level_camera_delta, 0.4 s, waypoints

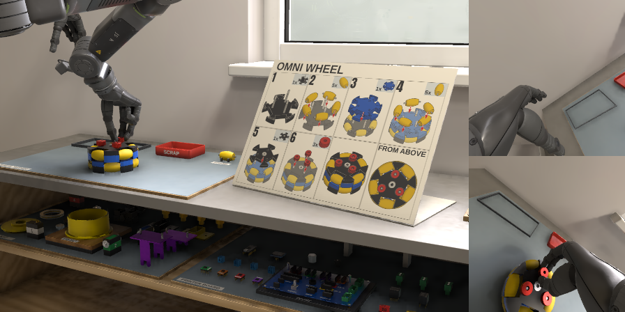R -280 279 1456, 0 100 0, 52 0 86, 14, tips 15 32 124, 23 61 125, 7 61 125, -11 43 56, -22 42 51. L -443 76 1667, 0 100 0, -48 0 -88, 96, tips 15 12 123, 21 -106 124, 4 -106 125, -13 -107 122, -28 -104 102. Base. Camera 361, 0 22 98, 100 1 0

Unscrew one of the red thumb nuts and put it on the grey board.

R501501500500443500486t500511496i499494498m499496498r500500500l501500500 L501500500500500500500 B500500500
